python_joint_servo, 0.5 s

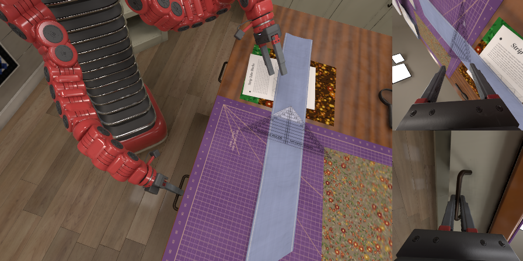R joints -33 14 19 14 57 -20 53, 755 58 49, 53 54 -66, 46 46 76, 11. L joints 42 16 26 29 81 -32 83, 583 484 309, 78 9 -62, -62 13 -77, 60. Torso joints 617. Camera 867 -2 848, -35 25 -90, 46 89 7
right.servo_j([-0.580, 0.236, 0.339, 0.246, 0.997, -0.357, 0.923])
right.gripper.move(0.011)
left.servo_j([0.733, 0.282, 0.450, 0.513, 1.411, -0.564, 1.446])
left.gripper.move(0.060)
torso.move(0.617)

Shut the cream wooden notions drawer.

right.servo_j([-0.583, 0.241, 0.333, 0.240, 0.993, -0.349, 0.909])
right.gripper.move(0.000)
left.servo_j([0.734, 0.282, 0.449, 0.513, 1.411, -0.564, 1.445])
